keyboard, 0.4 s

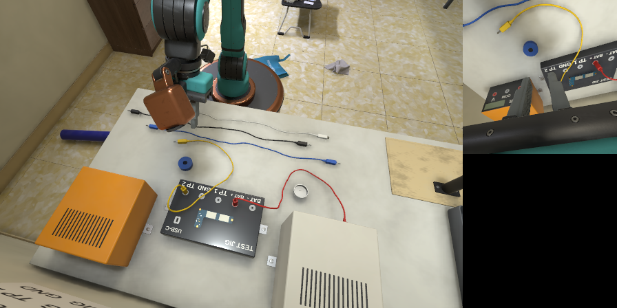R -110 426 336, -10 95 -30, 95 0 -30, 26. Camera 607, -1 87 49, 100 1 0

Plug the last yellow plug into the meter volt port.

> a5 f26 w15 k7 e23 j5
